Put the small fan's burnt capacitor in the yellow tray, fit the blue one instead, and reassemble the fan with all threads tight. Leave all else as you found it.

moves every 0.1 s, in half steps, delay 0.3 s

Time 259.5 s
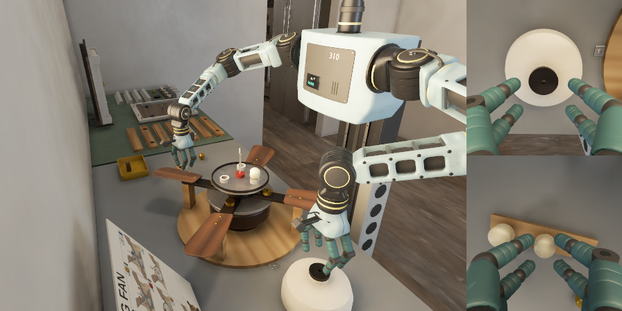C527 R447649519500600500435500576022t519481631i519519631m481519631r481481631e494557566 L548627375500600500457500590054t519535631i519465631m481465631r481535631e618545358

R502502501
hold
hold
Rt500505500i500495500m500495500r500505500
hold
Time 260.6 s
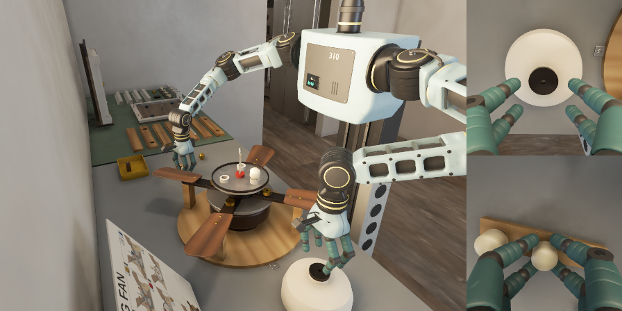C527 R447653519500600500435500576010t519487631i519513631m481513631r481487631e494558565 L548627375500600500457500590054t519535631i519465631m481465631r481535631e618545358

R504458495t500510495i500485492m500484492r500515492
R511442485t500518490i500473483m500472483r500528483
R526426457t500523486i500466477m500466476r500534476
R542416431
R554414410m500471479r500530479
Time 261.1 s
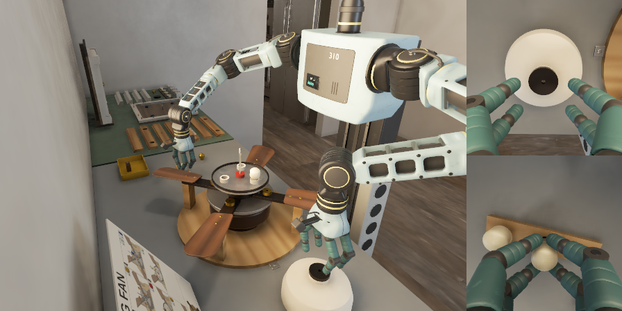C527 R447647518500600500435500576000t519493630i519507629m481507630r481493630e494556567 L548627375500600500457500590054t519535631i519465631m481465631r481535631e618545358

R558414403t499518489
R559416400e475482464
R559416400
R559416400
R561416400
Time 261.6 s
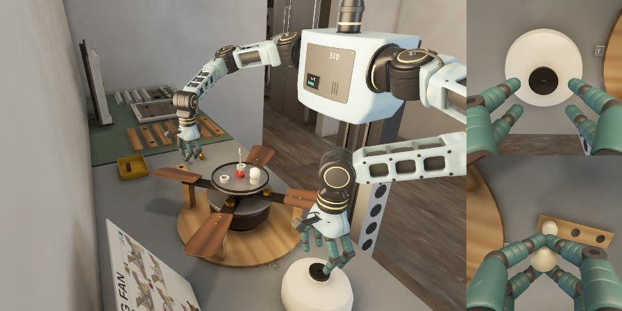C527 R457629501499600500435499576000t520496628i519506629m481505629r481494629e493552567 L548627375500600500457500590054t519535631i519465631m481465631r481535631e618545358

R561416400
R561416400
R559416400
R558418401
R560418402
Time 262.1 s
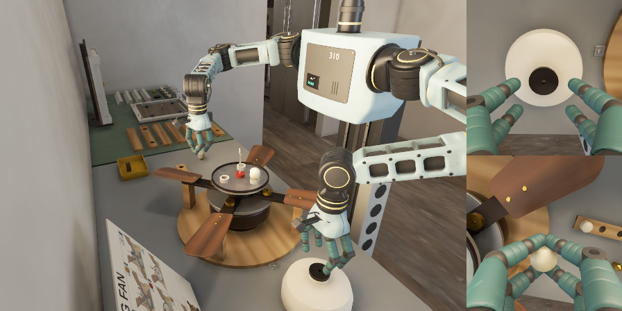C527 R470610478499600500436499576000t520496628i519506629m481505629r481494629e486549555 L548627374500600500457500590054t519535631i519465631m481465631r481535631e618545358

R560420402
R562436399e497472391
R561466400e505478392
R548528425
R527580455
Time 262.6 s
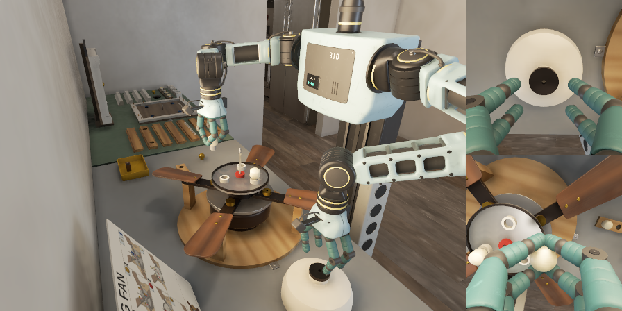C527 R485590452500600501435499576000t520496628i519506629m481505629r481494629e481543528 L548627374500600500457500590054t519535631i519465631m481465631r481535631e618545358

R512598483
R503582499
R500550504
hold
hold
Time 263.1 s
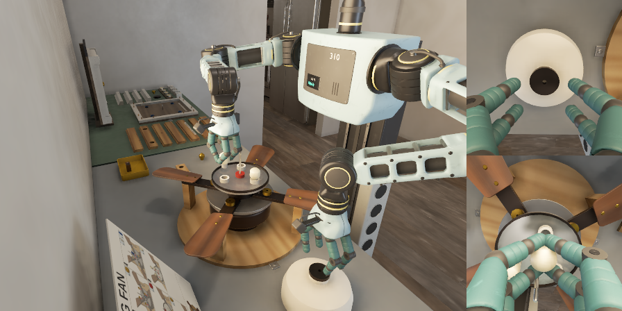C527 R491602441500600501435499576000t520496628i519506629m481505629r481494629e483546517 L548627374500600500457500590054t519535631i519465631m481465631r481535631e618545358

hold
R500500504
hold
hold
R500500504
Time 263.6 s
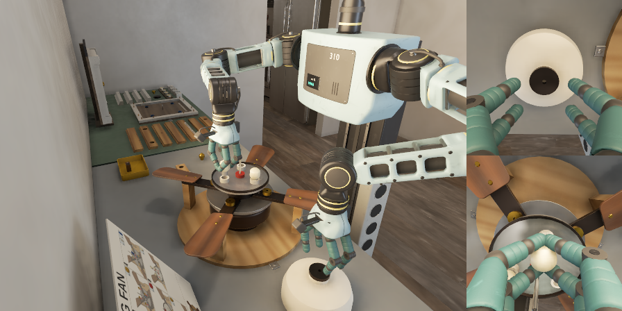C527 R491606441500600500435500576000t520496628i519506629m481505629r481494629e483549517 L548627374500600500457500590054t519535631i519465631m481465631r481535631e618545358

R499500506
hold
hold
hold
R500506504
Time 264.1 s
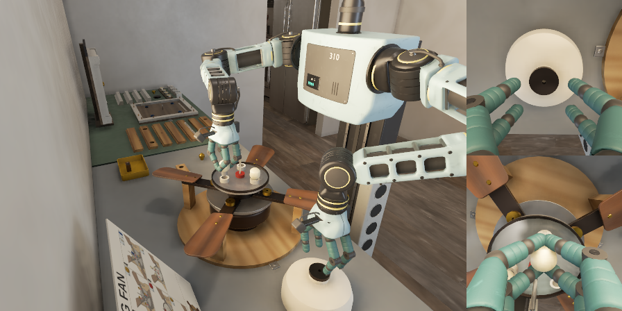C527 R491606442500600500435500576000t520496628i519506629m481505629r481494629e483549518 L548627374500600500457500590054t519535631i519465631m481465631r481535631e618545358

R502510505
R503514503
R501512503
R501512503
R501510503
R501506503
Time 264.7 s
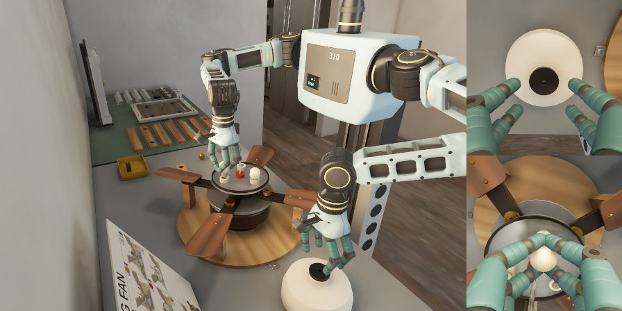C527 R491608442500600500435500576000t520496628i519506629m481505629r481494629e483550518 L548627374500600500457500590054t519535631i519465631m481465631r481535631e618545358

hold
hold
hold
hold
hold
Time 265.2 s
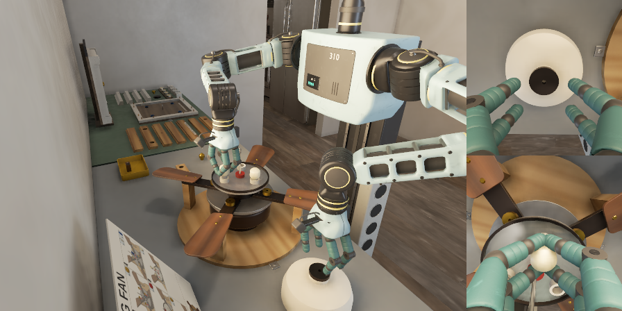C527 R491610442500600500435500576000t520496628i519506629m481505629r481494629e483550518 L548627374500600500457500590054t519535631i519465631m481465631r481535631e618545358

hold
hold
R501504503
R501508503
R502512501
R502514501
R503514503
R503516503
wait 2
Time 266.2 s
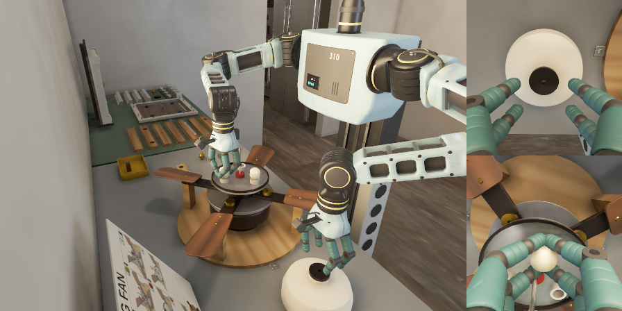C527 R491612442500600500435500576000t520496628i519506629m481505629r481494629e483551518 L548627374500600500457500590054t519535631i519465631m481465631r481535631e618545358

R501508503
R501502503
R501496503
R503490503
R503490503
hold
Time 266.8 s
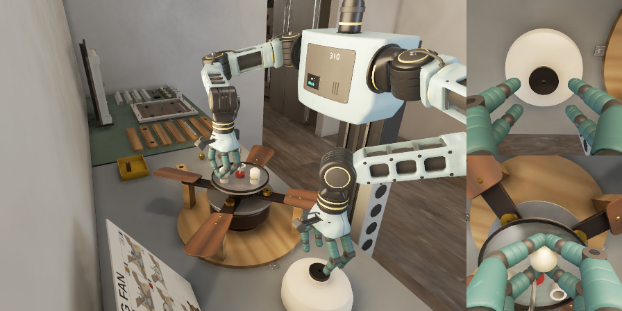C527 R491612442500600500435500576000t520496628i519506629m481505629r481494629e483551518 L548627374500600500457500590054t519535631i519465631m481465631r481535631e618545358

hold
Ri500471480
Rt499511494i500479487m500480487r500521487
Rt499497500i500497498m500498498r500503498
Rt499487503i500511502m500512502r500489502
Rt499485503i500514502m500515502r500487502
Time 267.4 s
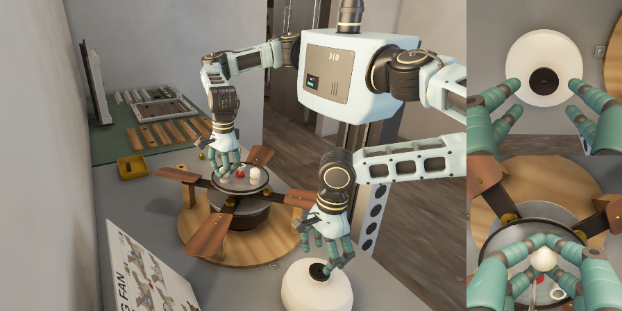C527 R491612442500600500435500576000t520496628i519506629m481505629r481494629e483551518 L548627374500600500457500590054t519535631i519465631m481465631r481535631e618545358

Rt499485502i500515502m500516502r500486502
Rt499493501i500511501m500510501
Rt499499500i500503500m500502500r500497500
Rt500502500i500499500
Ri500497500r500502500
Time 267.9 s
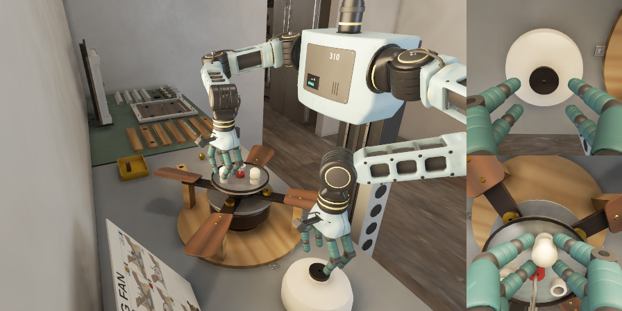C527 R491611442500600500435500576026t519479631i519521631m481521631r481480631e483551518 L548627374500600500457500590054t519535631i519465631m481465631r481535631e618545358

R501500503
Rm500499500r500501500
R501502503
hold
R501496503
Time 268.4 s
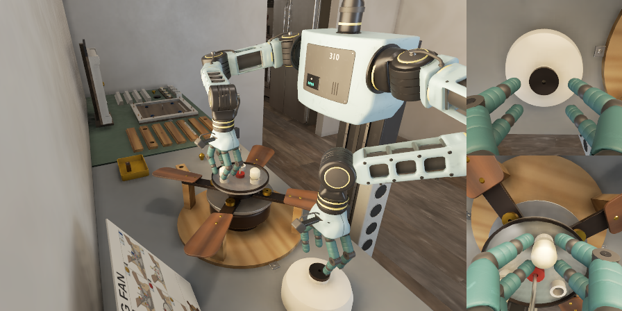C527 R491611442500600500435500576023t519481631i519520631m481520631r481481631e483551518 L548627374500600500457500590054t519535631i519465631m481465631r481535631e618545358

R501474503
R500444504
R498414510500498500500
R491400520500494500500
R472426551500482500500
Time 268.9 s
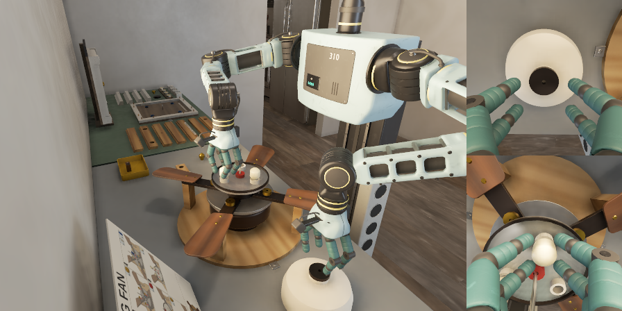C527 R491607442500600500435500576023t519481631i519519631m481519631r481481631e483549518 L548627374500600500457500590054t519535631i519465631m481465631r481535631e618545358

R454470582500472500500
R442520603501466498500
R440554607501464498500
R441572605502464501500
R443576601502464501500
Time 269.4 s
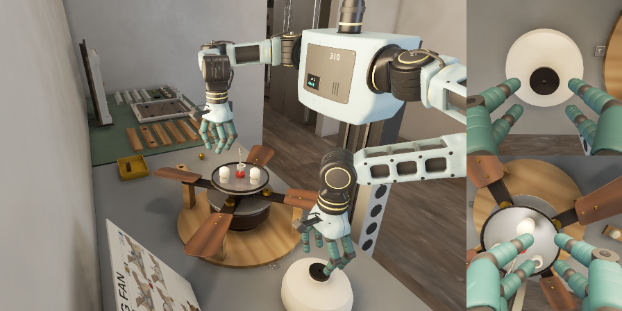C527 R484595454500600499425500566023t519481631i519519631m481519631r481481631e481544531 L548627374500600500457500590054t519535631i519465631m481465631r481535631e618545358

R443576601502464501500
R443576601502466501500
R443576601500466500500
R443576601500466500500
R443576601499464502500
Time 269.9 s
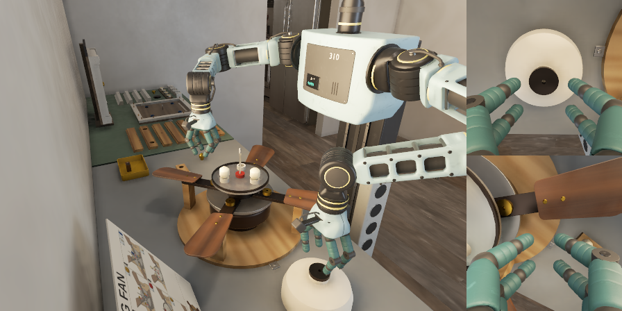C527 R470612477500600500409500542023t519481631i519519631m481519631r481481631e485549552 L548627374500600500457500590054t519535631i519465631m481465631r481535631e618545358

R443578599501466503500
R448586590501468503500
R457590575500474500500
R474586547500484500500
R489570524499492502500
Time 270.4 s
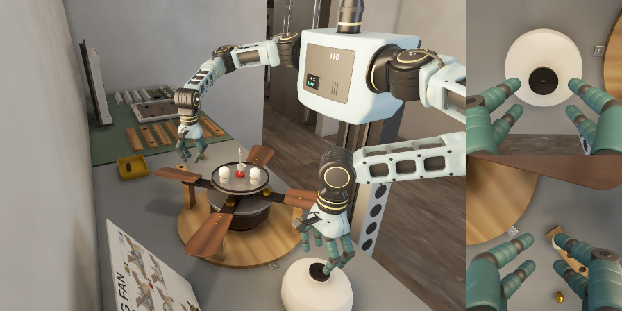C527 R458629497500600500402500518023t519481631i519519631m481519631r481481631e490551563 L548627375500600500457500590054t519535631i519465631m481465631r481535631e618545358

R499542506
hold
hold
R503500499
hold
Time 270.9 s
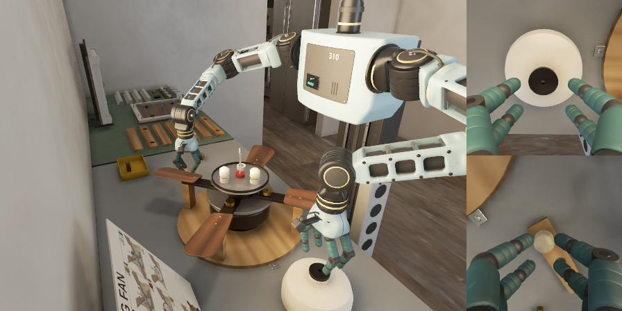C527 R453645506501600500400501508023t519481631i519519631m481519631r481481631e492556563 L548627375500600500457500590054t519535631i519465631m481465631r481535631e618545358

R500502500
R502516501
R503532499e494508484
R503542499502500501500
R500538500
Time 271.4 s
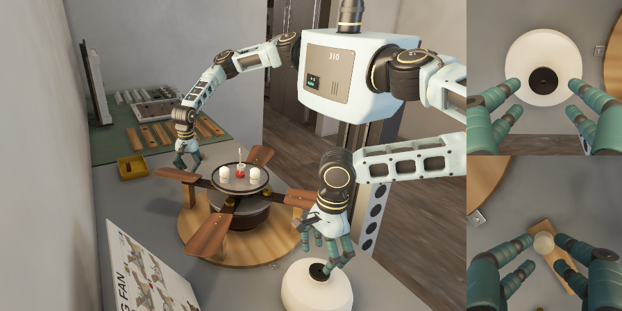C527 R453645506500600499400500508023t519481631i519519631m481519631r481481631e492557563 L548627375500600500457500590054t519535631i519465631m481465631r481535631e618545358

R502526501
hold
hold
hold
hold
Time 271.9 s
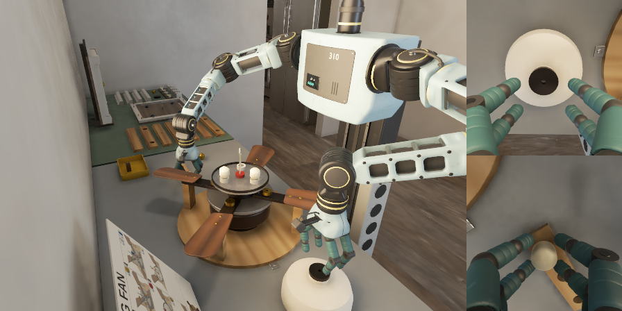C527 R453653505500600500400500508023t519481631i519519631m481519631r481481631e491559560 L548627374500600500457500590054t519535631i519465631m481465631r481535631e618545358

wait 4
Rt500505500i500495500m500495500r500505500
hold
Rt500505500i500495500r500505500
Rt500505500i500495500m500495500r500505500
Rt500505500i500495500m500495500r500505500
R502498501t500505500i500495500r500505500
